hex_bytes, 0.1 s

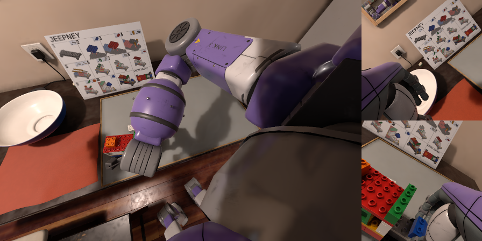R -113 457 159, -2 100 1, -13 -1 99, 27, tips 15 25 124, 24 68 125, 6 67 125, -10 42 56. L -510 229 60, 0 100 0, 19 0 -98, 24, tips 15 -27 124, 24 -67 126, 7 -66 125, -10 -40 66. Base. Head -41 61. Camera 547, 0 87 48, 100 0 0

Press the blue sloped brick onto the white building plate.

80080180E800800800E1080E8567E07FD7D67EF8077E27F280080C801800800800800800800BEE800800800800800800800800800800800800800800800800800
